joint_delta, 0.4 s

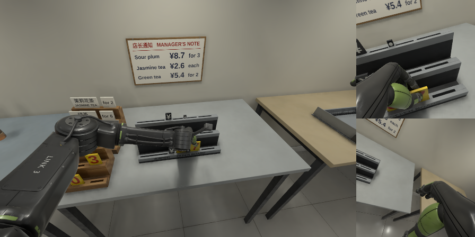R joints 139 67 -91 102 -83 98 -144, 412 -338 474, 0 0 -100, 100 0 0, 96, tips 15 -12 123, 21 106 124, 4 106 125, -13 107 122, -28 104 102. L joints 83 20 -105 89 33 -59 122, 599 4 86, 22 -39 -90, -93 -37 -6, 0, tips 15 -39 125, 16 -57 126, 6 -45 64, -10 -42 58, -22 -42 52. Torso joints 472. Base. Head 9 37. Camera 109 11 604, 79 12 -61, 15 -99 0

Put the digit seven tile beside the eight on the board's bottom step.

L504502503506504495498518t500515500i499487500m500500505r500500502l501502502 B500500500
